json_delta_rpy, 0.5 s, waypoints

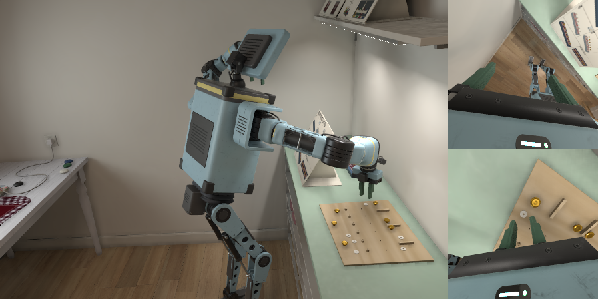R 417 -455 860, 0 1 -100, 23 -97 -1, 27. L 379 338 1249, 0 0 -100, 0 -100 0, 110. Base. Camera -657 -1427 1670, 38 85 -37, 89 -44 -10

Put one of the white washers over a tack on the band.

{"right": {"position": {"x": 1.8, "y": -1.1, "z": -39.7}, "rotation": {"roll": 0.0, "pitch": -0.1, "yaw": 0.0}}, "left": {"position": {"x": 0.4, "y": 0.0, "z": -0.2}}}
